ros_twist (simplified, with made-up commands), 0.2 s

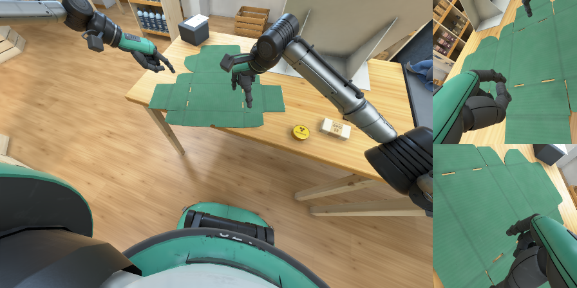R 552 25 84, -12 -9 -99, 81 57 -15, 65, tips 15 -8 124, 16 101 125, 6 44 74, -10 40 66, -21 39 60. L 578 344 112, 1 0 -100, -58 82 -1, 0, tips 32 -78 94, 29 -110 121, 5 -41 64, -10 -38 59, -22 -37 55. Base. Head 12 50. Camera 172 16 457, 43 13 -89, 20 -98 -5

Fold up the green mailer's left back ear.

right_twist: {linear: {x: 0.000, y: -0.002, z: 0.001}, angular: {x: 0.00, y: 0.00, z: 0.00}}
right_gripper: {position: 0.065}
right_thumb: {thumb_x: 0.000, thumb_y: 0.000, thumb_z: 0.000}
right_index: {index_x: 0.000, index_y: 0.000, index_z: 0.000}
right_middle: {middle_x: 0.000, middle_y: 0.000, middle_z: 0.000}
right_ring: {ring_x: 0.000, ring_y: 0.000, ring_z: 0.000}
right_little: {little_x: 0.000, little_y: 0.000, little_z: 0.000}
left_twist: {linear: {x: 0.000, y: 0.000, z: 0.000}, angular: {x: 0.00, y: 0.00, z: 0.00}}
left_gripper: {position: 0.000}
left_thumb: {thumb_x: 0.000, thumb_y: 0.000, thumb_z: 0.000}
left_index: {index_x: 0.000, index_y: 0.000, index_z: 0.000}
left_middle: {middle_x: 0.000, middle_y: 0.000, middle_z: 0.000}
left_ring: {ring_x: 0.000, ring_y: 0.000, ring_z: 0.000}
left_little: {little_x: 0.000, little_y: 0.000, little_z: 0.000}
cmd_vel: {linear: {x: 0.054, y: 0.059}, angular: {z: 0.15}}
head: {pan: 0.00, tilt: 0.00}
